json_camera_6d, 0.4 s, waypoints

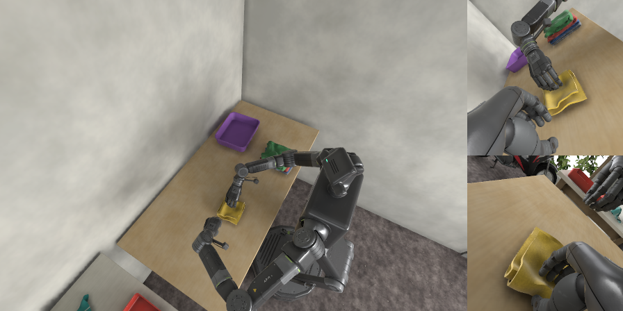R 11 291 1482, -4 66 75, -39 68 -62, 29, tips 15 24 124, 21 68 125, 4 68 125, -13 68 122, -28 68 109. L -86 390 1284, 5 46 89, -29 86 -43, 24, tips 15 -27 125, 21 -66 125, 4 -67 125, -13 -67 121, -27 -69 109. Base. Camera 1383, 0 -60 -80
{"right": {"position": [0.011, 0.291, 1.482], "rotation": [0.921, 0.314, -0.231, -0.388, 0.684, -0.618], "gripper": 0.029, "thumb": [0.015, 0.024, 0.124], "index": [0.021, 0.068, 0.125], "middle": [0.004, 0.068, 0.125], "ring": [-0.013, 0.068, 0.122], "little": [-0.028, 0.068, 0.109]}, "left": {"position": [-0.086, 0.390, 1.284], "rotation": [0.957, 0.236, -0.171, -0.288, 0.856, -0.429], "gripper": 0.024, "thumb": [0.015, -0.027, 0.125], "index": [0.021, -0.066, 0.125], "middle": [0.004, -0.067, 0.125], "ring": [-0.013, -0.067, 0.121], "little": [-0.027, -0.069, 0.109]}, "base": [0.000, 0.000, 0.000]}

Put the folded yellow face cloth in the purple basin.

{"right": {"position": [0.013, 0.291, 1.487], "rotation": [0.920, 0.315, -0.233, -0.390, 0.691, -0.609], "gripper": 0.009, "thumb": [0.015, 0.030, 0.124], "index": [0.021, 0.060, 0.126], "middle": [0.004, 0.060, 0.125], "ring": [-0.013, 0.059, 0.122], "little": [-0.028, 0.060, 0.109]}, "left": {"position": [-0.086, 0.390, 1.284], "rotation": [0.957, 0.236, -0.171, -0.288, 0.856, -0.430], "gripper": 0.024, "thumb": [0.015, -0.027, 0.125], "index": [0.021, -0.066, 0.125], "middle": [0.004, -0.067, 0.125], "ring": [-0.013, -0.067, 0.121], "little": [-0.027, -0.069, 0.109]}, "base": [0.000, 0.000, 0.000]}
